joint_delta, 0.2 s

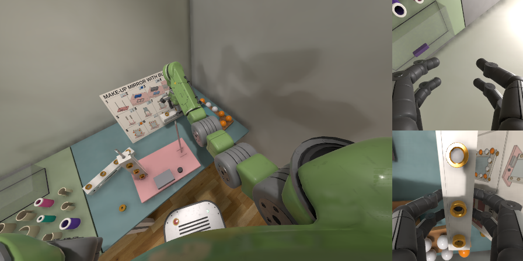R joints -12 47 17 48 129 138 118, 670 -59 885, 6 4 -100, 92 38 7, 36, tips 18 -25 146, 18 27 146, -18 27 146, -18 -25 146. L joints 79 25 60 56 157 118 -24, 271 806 1118, 40 60 -69, -8 78 63, 56, tips 19 36 147, 18 -36 146, -18 -36 147, -18 35 147. Torso joints 629. Base. Camera 103 -16 1465, 55 -16 -82, -27 -96 0

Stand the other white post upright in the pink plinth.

R505505504508507497506486t500541477i500444462m500443461r500553464 L500500500500500500500501t500500500i500500500m500500500r500500500 B500500500
